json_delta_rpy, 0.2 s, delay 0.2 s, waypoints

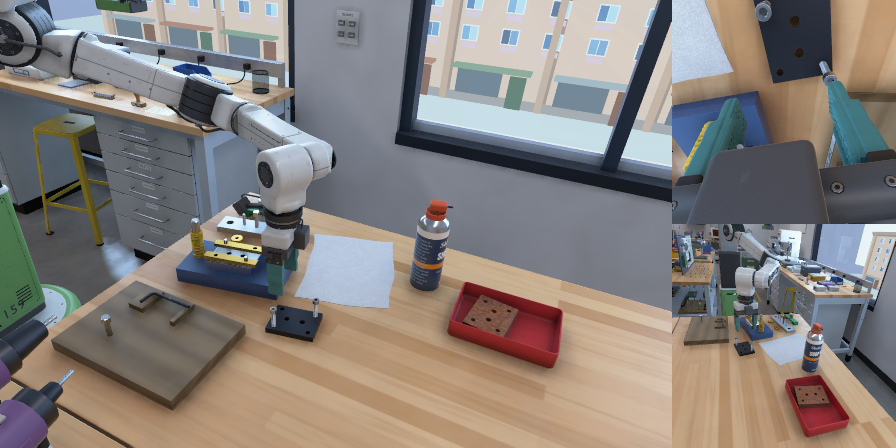R 925 -31 101, -1 0 -100, 15 -99 0, 70. Base. Camera 1281 -687 667, -31 80 -51, 92 38 4

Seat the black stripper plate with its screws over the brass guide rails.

{"arm": {"position": {"x": 24.1, "y": -11.3, "z": -31.5}, "rotation": {"roll": 0.1, "pitch": -0.3, "yaw": 0.0}, "grip": 0.94}}
